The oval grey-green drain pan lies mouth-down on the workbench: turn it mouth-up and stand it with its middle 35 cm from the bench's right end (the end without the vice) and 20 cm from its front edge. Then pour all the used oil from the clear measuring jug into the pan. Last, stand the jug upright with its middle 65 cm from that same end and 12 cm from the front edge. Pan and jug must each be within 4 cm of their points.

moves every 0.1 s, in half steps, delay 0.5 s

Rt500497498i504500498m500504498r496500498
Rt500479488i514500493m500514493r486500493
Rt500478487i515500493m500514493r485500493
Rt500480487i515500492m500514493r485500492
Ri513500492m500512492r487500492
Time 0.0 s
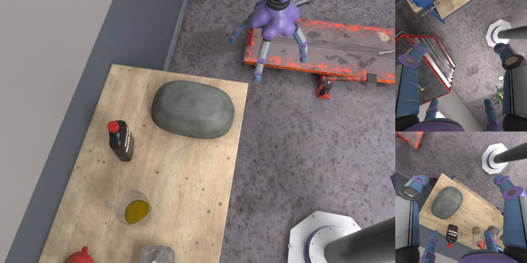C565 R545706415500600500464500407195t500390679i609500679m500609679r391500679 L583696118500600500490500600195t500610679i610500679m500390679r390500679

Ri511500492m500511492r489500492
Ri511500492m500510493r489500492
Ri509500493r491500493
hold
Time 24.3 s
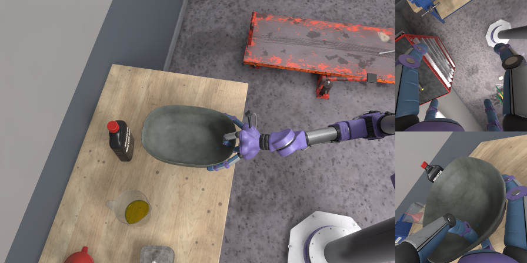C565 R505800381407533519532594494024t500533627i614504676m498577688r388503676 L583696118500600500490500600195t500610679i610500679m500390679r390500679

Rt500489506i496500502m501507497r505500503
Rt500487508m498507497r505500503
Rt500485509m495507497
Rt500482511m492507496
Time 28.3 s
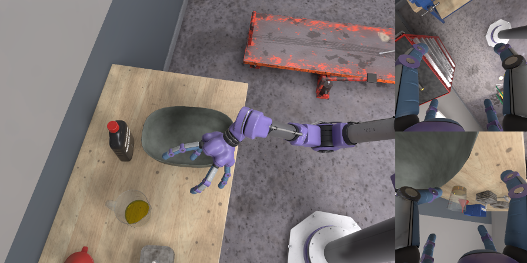C565 R483775341435566462503452412133t500428679i622500673m500580679r381500674 L583696118500600500490500600195t500610679i610500679m500390679r390500679

R444500498466514486500
R460502500478512490500
R473502502485508493500
R483502501490506496500
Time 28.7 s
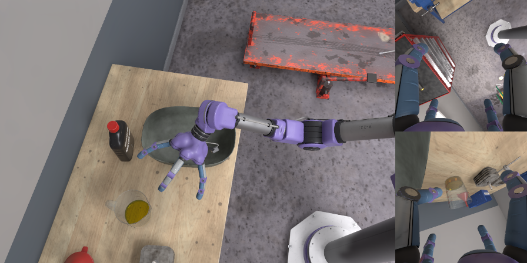C565 R462773337443560444482424437133t500428679i622500673m500580679r381500674 L583696118500600500490500600195t500610679i610500679m500390679r390500679

R489502502494504498500
R494504501
hold
R500500500
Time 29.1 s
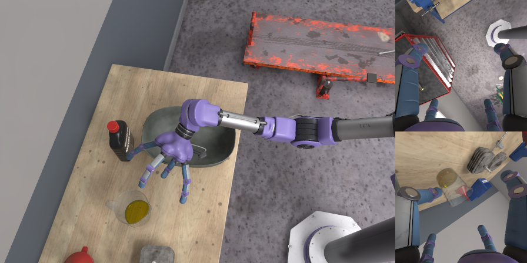C565 R452772335444553436469415457133t500428679i622500673m500580679r381500674 L583696118500600500490500600195t500610679i610500679m500390679r390500679

hold
Rt500485501i478500506m500510500r520500505
R496506495t500481500i469500506r528500504
R492516490
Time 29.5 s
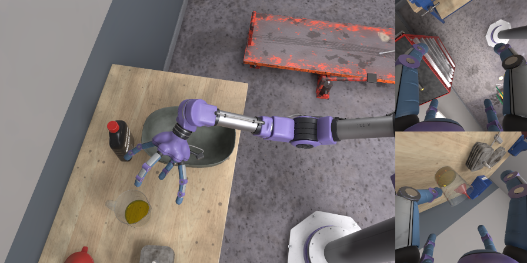C565 R450772335444551435466414461133t500428679i622500673m500580679r381500674 L583696118500600500490500600195t500610679i610500679m500390679r390500679

R483528482
R477536476r504500501
R473542468500502500500
R470546469
R471550467
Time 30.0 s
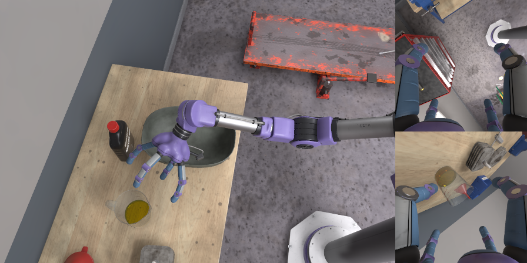C565 R449773334444551435467414461156t500413679i598500678m501588680r403500678 L584696118500600500490500600195t500610679i610500679m500390679r390500679

R470550469
R471546467
R473542471500502500500
R479536477
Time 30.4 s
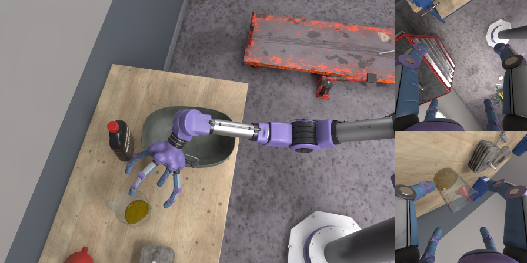C565 R444781329444552435466414461161t500409679i591500678m501590679r409500679 L583696118500600500490500600195t500610679i610500679m500390679r390500679

R483528482
R485520486
R488516490
R494510494
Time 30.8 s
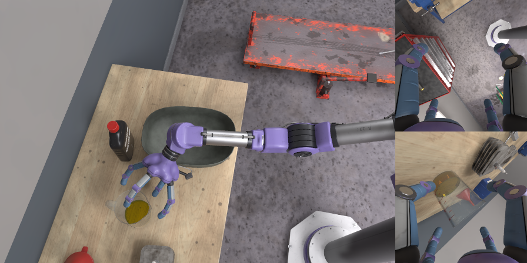C565 R438791322444551435466414461161t500409679i591500679m500590679r410500679 L583696118500600500490500600195t500610679i610500679m500390679r390500679

hold
hold
hold
Ri482500501r518500501
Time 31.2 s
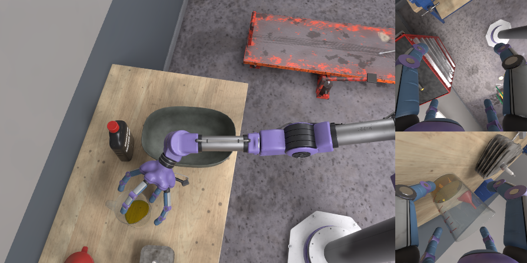C565 R435796319443551435466414462161t500409679i591500679m501590679r410500679 L583696118500600500490500600195t500610679i610500679m500390679r390500679

hold
Ri482500501r518500501
Ri484500500r517500499
Ri485500500r516500499
Ri486500499r515500499
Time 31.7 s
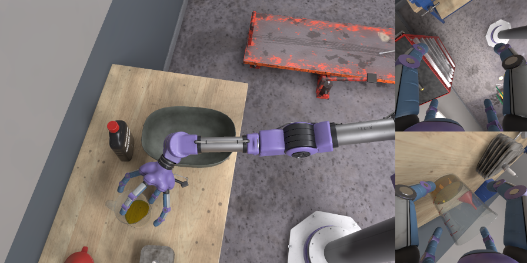C565 R435797318443551436466414461161t500409679i591500679m501590679r410500679 L583696118500600500490500600195t500610679i610500679m500390679r390500679

Ri487500499r514499499
Ri486499498r515499498
Ri486499499
hold
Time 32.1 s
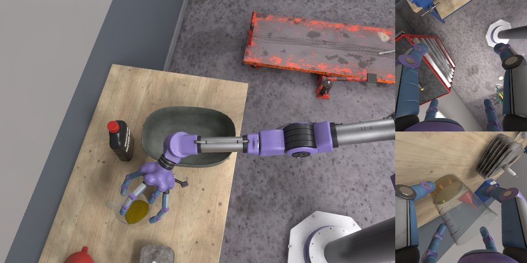C565 R435797318443551436466414461161t500409679i570500680m501590679r431500680 L583696118500600500490500600195t500610679i610500679m500390679r390500679

hold
R498490499i486500498
R499478497502502501500
R502458497
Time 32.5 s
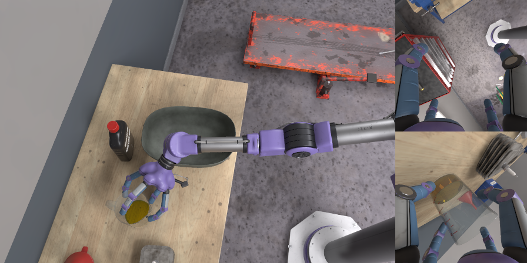C565 R435797318443551436466414461162t500409679i564500680m501590679r437500680 L583696118500600500490500600195t500610679i610500679m500390679r390500679

R504444498503504502500
R502424497503506502500
R503414495503506502500
R506402499505506503500
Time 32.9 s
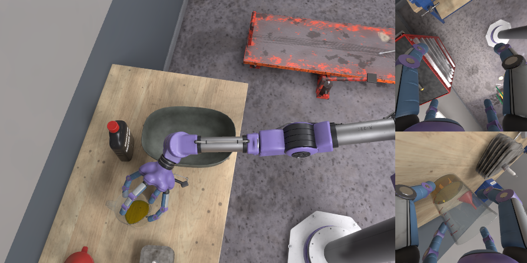C565 R435797318443552436466414461162t500409679i564499680m501590679r437499680 L583696118500600500490500600195t500610679i610500679m500390679r390500679

R511398505508508505500
R518398516510512506500
R527404529512516508500
R535420549515520510500
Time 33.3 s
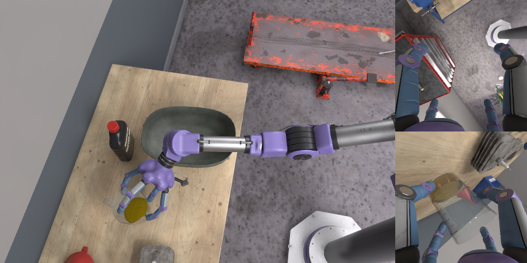C565 R435786318441553439465415460162t500409679i564498680m501590679r437498680 L583696118500600500490500600195t500610679i610500679m500390679r390500679

R543438563517524511500
R549462576520524510500
R551482584520524510500
R550500589520524510500
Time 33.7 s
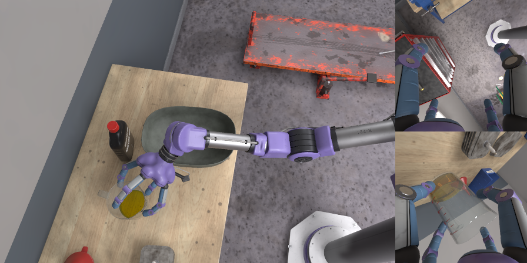C565 R437766319436554446465416458162t500409679i564498680m501590679r437498680 L583696118500600500490500600195t500610679i610500679m500390679r390500679

R549510591520524510500
R546514591521524511500
R546516591521526511500
R546518591520526510500
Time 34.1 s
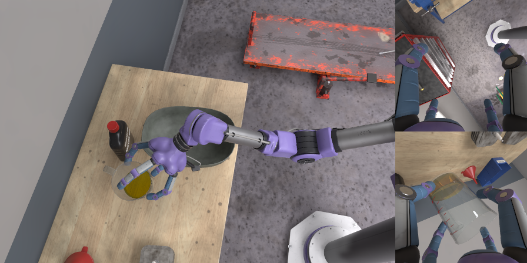C565 R445753332424555464464419454162t500409679i564499680m500590679r437498680 L583696118500600500490500600195t500610679i610500679m500390679r390500679

R545518593520526510500
R544520592520524510500
R542520591520524510500
R541520592522526510500
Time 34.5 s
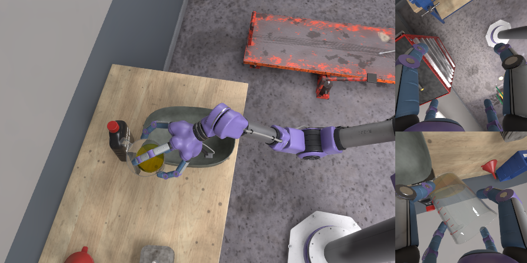C565 R455753351416552485461423449162t500409679i564499680m500590679r437498680 L583696118500600500490500600195t500610679i610500679m500390679r390500679

R538520593522526510500
R538520593520526510500
R536520592520524510500
R530518579521520508500
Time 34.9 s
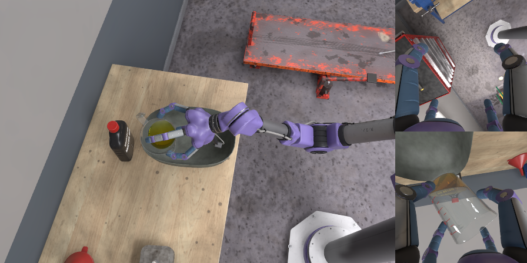C565 R464757371411546507458427447162t500409679i564499680m500590679r437498680 L583696118500600500490500600195t500610679i610500679m500390679r390500679

R524516563521518508500
R516510541517514506500
R511506524512508503500
hold
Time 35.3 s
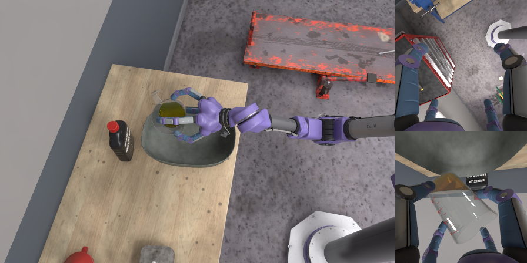C565 R472761391412537529453431445162t500409679i564499680m500590679r437498680 L583696118500600500490500600195t500610679i610500679m500390679r390500679

R501500503504502500500
hold
R500500500502500501500
hold
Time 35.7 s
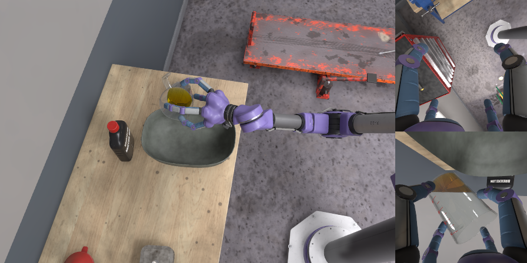C565 R476763404414528543450435442162t500409679i564499680m500590679r438498680 L583696118500600500490500600195t500610679i610500679m500390679r390500679

hold
R502500504506502502500
R503502507513502501500
R503506502523502501500
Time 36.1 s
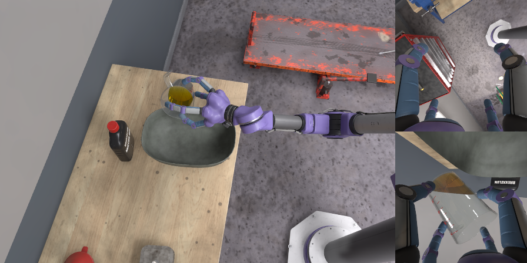C565 R477764407415526547449438441162t500409679i565499680m501590679r438498680 L583696118500600500490500600195t500610679i610500679m500390679r390500679

R502506497531502500500
R502506494532500502500
R501504491532500502500
R501502491529500499500
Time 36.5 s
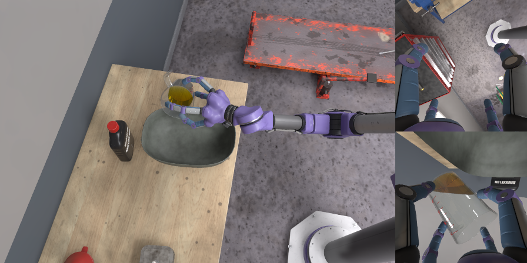C565 R477764407415525547449438440162t500409679i565499680m500590679r438498680 L583696118500600500490500600195t500610679i610500679m500390679r390500679

R500500488526500500500
R501498491526500500500
R501498491526500500500
R499496490525500502500
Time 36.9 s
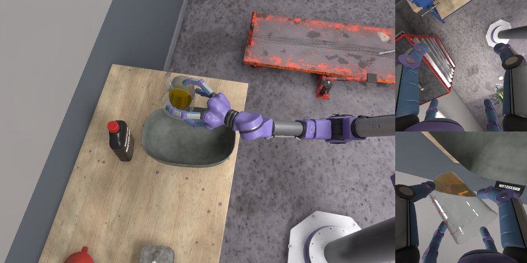C565 R478765407416517551448448432162t500409679i565499680m501590679r438498680 L583696118500600500490500600195t500610679i610500679m500390679r390500679

R499496490525500502500
R500496488525500502500
R500496488524500499500
R500494488524500499500
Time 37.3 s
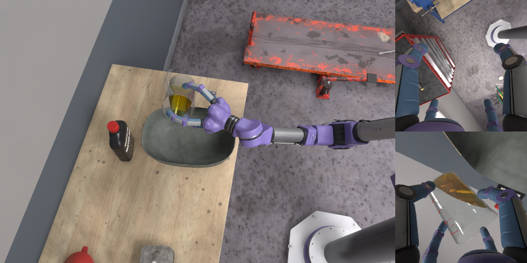C565 R478765405416505553448465422162t500409679i565500680m501590679r438498680 L583696118500600500490500600195t500610679i610500679m500390679r390500679

R500492488526500500500
R500492486528500501500
R499490483531500500500
R500488481533500500500
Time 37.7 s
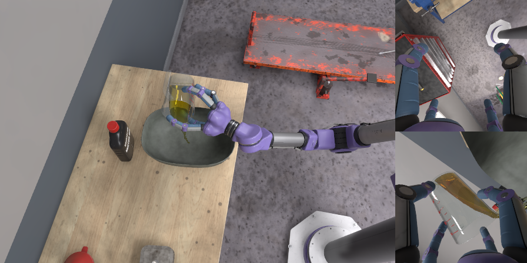C565 R478764403416495554448479417162t500409679i565500680m501590679r438498680 L583696118500600500490500600195t500610679i610500679m500390679r390500679

R500486481535500501500
R500482478538498500500
R500480478538498500500
R500480478538500500500
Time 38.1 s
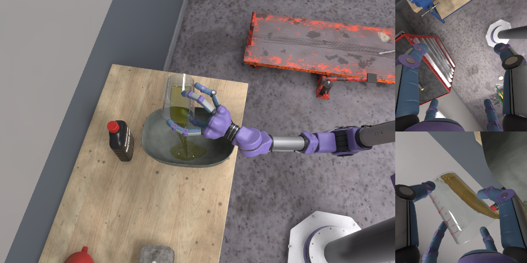C565 R478763400416486552448495415162t500409679i565500680m501590679r438498680 L583696118500600500490500600195t500610679i610500679m500390679r390500679

R498482480535500501500
R500486486526500500500
R501488491519500500500
hold
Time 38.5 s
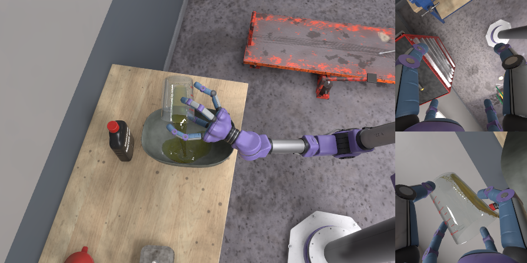C565 R478759396416474547448516416162t500409679i565500680m501590679r438499680 L583696118500600500490500600195t500610679i610500679m500390679r390500679

hold
hold
hold
hold
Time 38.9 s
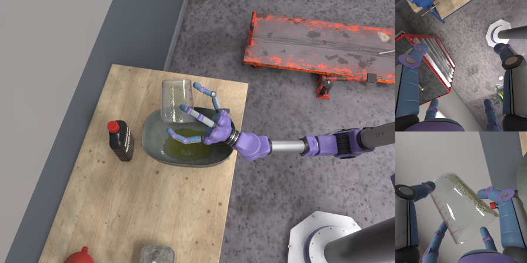C565 R478755392416464540448536422162t500409679i565500680m501590679r438500680 L583696118500600500490500600195t500610679i610500679m500390679r390500679

hold
hold
hold
hold
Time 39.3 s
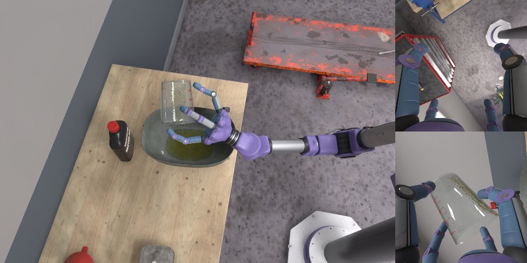C565 R478755391416462538448539424162t500409679i565500680m501590679r438500680 L583696118500600500490500600195t500610679i610500679m500390679r390500679

hold
hold
hold
hold
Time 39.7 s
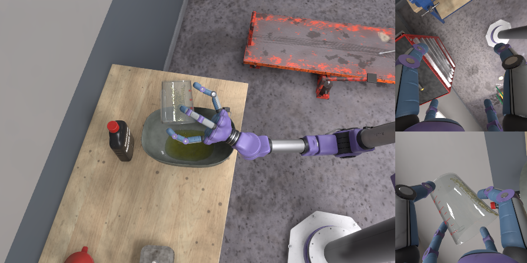C565 R478755391416462538448539424162t500409679i565500680m501590679r438500680 L583696118500600500490500600195t500610679i610500679m500390679r390500679

hold
hold
hold
hold
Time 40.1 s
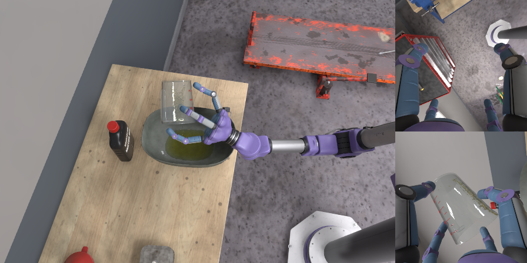C565 R478755391416462538448539424162t500409679i565500680m501590679r438500680 L583696118500600500490500600195t500610679i610500679m500390679r390500679

hold
hold
hold
hold
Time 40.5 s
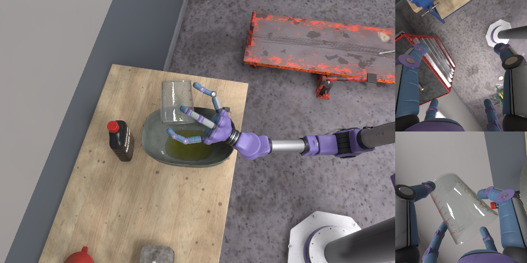C565 R478755391416462538448539424162t500409679i565500680m501590679r438500680 L583696118500600500490500600195t500610679i610500679m500390679r390500679

hold
hold
hold
hold
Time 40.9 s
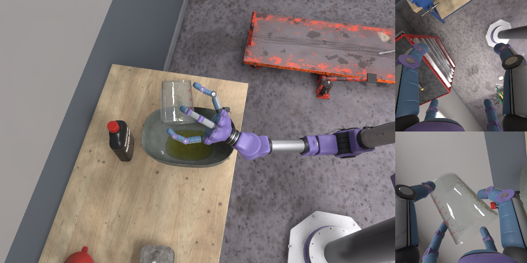C565 R478755391416462538448539424162t500409679i565500680m501590679r438500680 L583696118500600500490500600195t500610679i610500679m500390679r390500679

hold
hold
hold
hold
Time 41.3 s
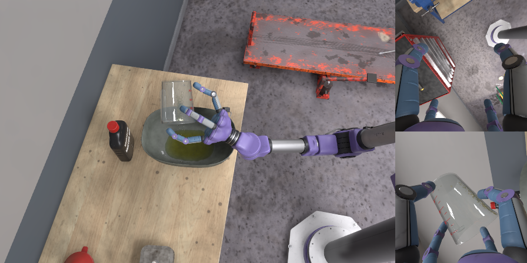C565 R478755391416462538448539424162t500409679i565500680m501590679r438500680 L583696118500600500490500600195t500610679i610500679m500390679r390500679

hold
hold
hold
hold
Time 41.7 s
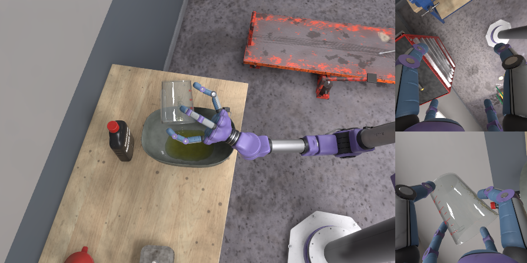C565 R478755391416462538448539424162t500409679i565500680m501590679r438500680 L583696118500600500490500600195t500610679i610500679m500390679r390500679

hold
hold
hold
hold
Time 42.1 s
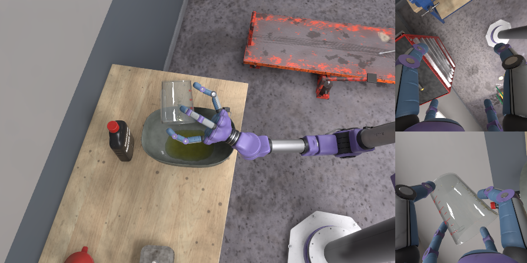C565 R478755391416462538448539424162t500409679i565500680m501590679r438500680 L583696118500600500490500600195t500610679i610500679m500390679r390500679

hold
hold
hold
hold
